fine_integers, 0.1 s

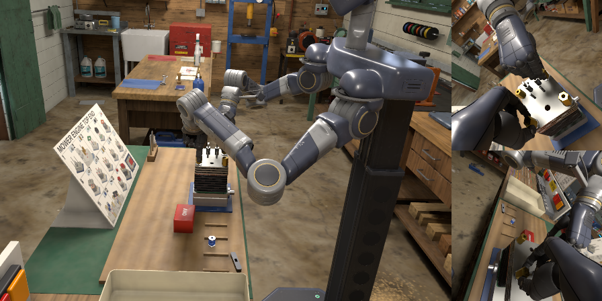R 402 -44 198, 0 0 -100, 38 92 0, 4, tips 14 33 124, 16 60 125, 6 44 67, -10 40 60, -21 40 54. L 485 40 198, 0 1 -100, 3 100 1, 4, tips 16 -34 124, 15 -61 125, 7 -44 68, -10 -40 60, -21 -39 54. Base. Camera 456 1158 722, -4 -91 -41, -100 2 6
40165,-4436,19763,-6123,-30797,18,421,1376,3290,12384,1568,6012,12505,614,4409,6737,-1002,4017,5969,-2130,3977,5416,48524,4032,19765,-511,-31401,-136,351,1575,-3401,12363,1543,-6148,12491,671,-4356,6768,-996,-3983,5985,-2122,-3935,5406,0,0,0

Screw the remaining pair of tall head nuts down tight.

40205,-4484,19804,-12135,-28946,18,0,1676,4489,11984,1768,4812,12105,609,4400,6620,-1010,4106,5842,-2093,3995,5335,48449,4018,19798,-6636,-30739,-10,0,1575,-4501,11963,1743,-4948,12091,664,-4358,6654,-1004,-4005,5855,-2076,-3936,5336,-5,0,-2
